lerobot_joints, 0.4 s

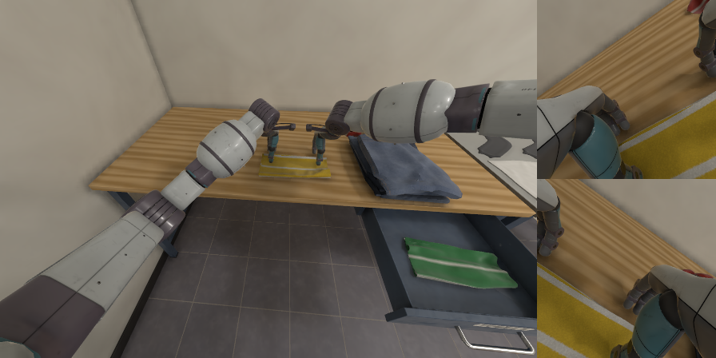R joints -49 146 60 85 68 -47 65, 898 -157 832, -7 0 -100, 100 0 -7, 66, tips 21 15 153, 30 101 155, 6 101 154. L joints 85 17 -45 82 27 -85 39, 903 50 828, -7 -1 -100, -100 0 7, 65, tips 21 -15 153, 30 -101 154, 6 -101 154. Torso joints 378. Base. Head 5 45. Camera 235 7 1330, 70 6 -71, 9 -100 0
{"right_j1.pos": -48.8, "right_j2.pos": 146.1, "right_j3.pos": 59.9, "right_j4.pos": 85.4, "right_j5.pos": 68.3, "right_j6.pos": -47.3, "right_j7.pos": 65.3, "right_grip.pos": 55, "right_thumb_x.pos": 21.2, "right_thumb_y.pos": 15.0, "right_thumb_z.pos": 153.4, "right_index_x.pos": 29.8, "right_index_y.pos": 101.1, "right_index_z.pos": 154.7, "right_middle_x.pos": 5.9, "right_middle_y.pos": 100.9, "right_middle_z.pos": 154.3, "left_j1.pos": 84.6, "left_j2.pos": 17.5, "left_j3.pos": -44.5, "left_j4.pos": 81.6, "left_j5.pos": 26.6, "left_j6.pos": -85.3, "left_j7.pos": 38.8, "left_grip.pos": 55, "left_thumb_x.pos": 21.2, "left_thumb_y.pos": -15.2, "left_thumb_z.pos": 153.4, "left_index_x.pos": 29.8, "left_index_y.pos": -100.8, "left_index_z.pos": 154.3, "left_middle_x.pos": 5.8, "left_middle_y.pos": -100.7, "left_middle_z.pos": 154.2, "t1.pos": 377.8, "forward.pos": 0.0, "left.pos": 0.0, "turn_left.pos": 0.0, "pan.pos": 5.0, "tilt.pos": 45.0}

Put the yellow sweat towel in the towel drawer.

{"right_j1.pos": -49.2, "right_j2.pos": 145.6, "right_j3.pos": 59.4, "right_j4.pos": 86.5, "right_j5.pos": 66.8, "right_j6.pos": -47.0, "right_j7.pos": 66.8, "right_grip.pos": 56, "right_thumb_x.pos": 21.3, "right_thumb_y.pos": 14.9, "right_thumb_z.pos": 153.4, "right_index_x.pos": 29.7, "right_index_y.pos": 101.6, "right_index_z.pos": 154.7, "right_middle_x.pos": 6.0, "right_middle_y.pos": 101.0, "right_middle_z.pos": 154.2, "left_j1.pos": 84.3, "left_j2.pos": 17.4, "left_j3.pos": -45.0, "left_j4.pos": 81.4, "left_j5.pos": 26.1, "left_j6.pos": -85.0, "left_j7.pos": 38.5, "left_grip.pos": 55, "left_thumb_x.pos": 21.4, "left_thumb_y.pos": -15.5, "left_thumb_z.pos": 153.4, "left_index_x.pos": 29.8, "left_index_y.pos": -100.2, "left_index_z.pos": 154.3, "left_middle_x.pos": 5.9, "left_middle_y.pos": -100.1, "left_middle_z.pos": 154.1, "t1.pos": 377.8, "forward.pos": 0.0, "left.pos": -0.2, "turn_left.pos": 0.0, "pan.pos": 5.0, "tilt.pos": 45.0}
